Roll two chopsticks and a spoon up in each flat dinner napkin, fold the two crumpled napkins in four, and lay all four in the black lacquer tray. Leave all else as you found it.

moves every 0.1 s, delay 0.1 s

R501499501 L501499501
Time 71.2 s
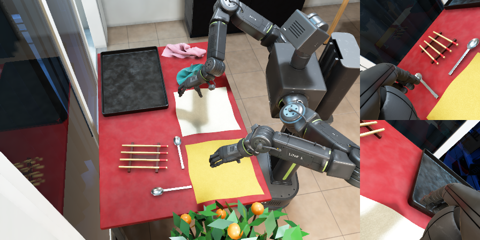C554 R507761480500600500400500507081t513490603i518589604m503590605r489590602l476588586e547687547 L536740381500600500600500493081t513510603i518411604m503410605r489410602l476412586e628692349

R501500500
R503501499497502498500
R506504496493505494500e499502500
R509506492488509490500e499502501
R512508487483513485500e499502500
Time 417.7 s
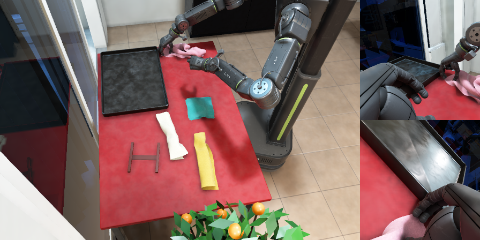C554 R476786583500600500405500470026t513520605i520558605m506558605r492534555l482533550e564712604 L515753526500580560594521473025t513479604i520442605m505442605r491466556l482467550e573702431

Rt500505500i500495500m500495500
Rt500505500i500495500m500495500
Ri500495500m500495500
Rt500505500i500495500m500495500
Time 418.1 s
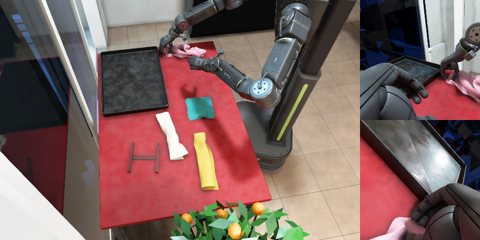C554 R476786583500600500405500470015t512525605i520552605m506552605r492534555l482533550e564712604 L515753526500580560594521473025t513479604i520442605m505442605r491466556l482467550e573702431

Rt500505500i500495500m500495500
Rt500506500i500495500m500495500
Rt500506500i500495500m500495500
Rt500506500i500495500m500495500
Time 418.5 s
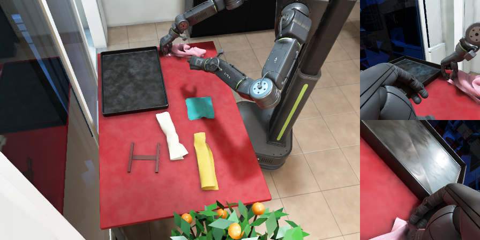C554 R476786583500600500405500470004t512530605i520546606m506547605r492534555l482533550e564711604 L516753526500580560594521473025t513479604i520442605m505442605r491466556l482467550e573702431

Rt500507500i500494500m500494500
Rt500507500i500494499m500494500
Rt500505499m499497499
Rt501512496i498495498m499495497
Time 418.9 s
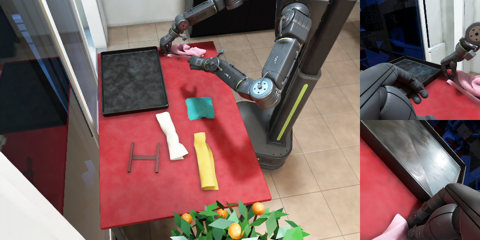C554 R476785583500600500405500470000t512530607i521542605m506544607r492534555l482533550e564711604 L516753526500580560594521473025t513479604i520442605m505442605r491466556l482467550e573702431

Rt501519494i497492497m499491496r500500498l500500498
Rt502521494m499491496l501500498
Rr500500498
Rr500500498l501500498
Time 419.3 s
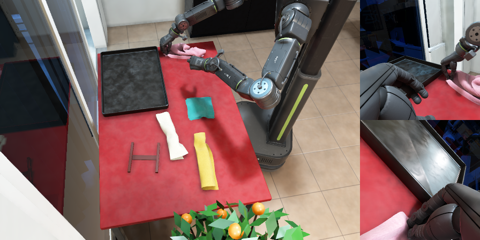C554 R476785583500600500405500470000t512531606i521540605m506543606r492534553l482533548e564711604 L516753526500580560594521473025t513479604i520442605m505442605r491466556l482467550e573702431

Rr500500498
Rm499491496r500500498l500500498
Rr500500498l500500498
Rr500500498
Rr500500498l500500498
R503502501r500501498
R503499501499500500500l500501499
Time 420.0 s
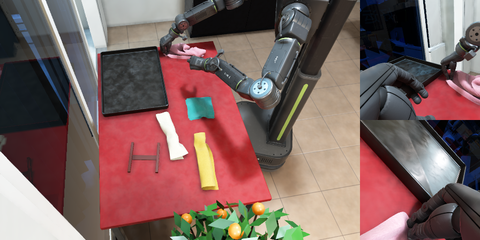C554 R476785583500600500405500470000t512531607i521540605m506543606r492534549l482533544e564711605 L515753526500580560594521473025t513479604i520442605m505442605r491466556l482467550e573702431

R504495501499500501500r500501499l500501499
R504490501498500501500r500501499
R505486501497500501500l500501499
R505484500497500501500
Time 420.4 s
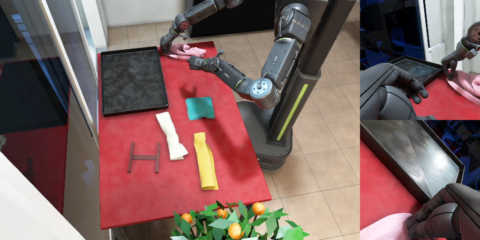C554 R476783583499600498405499470000t513533606i520538604m506543607r492535548l482534543e565712611 L515753526500580560594520473025t513479604i520442605m505442605r491466556l482467550e573702431

R505485500497500502500r499501499
R505486500497500502500e502496518
R504487501
R504489501498500501500
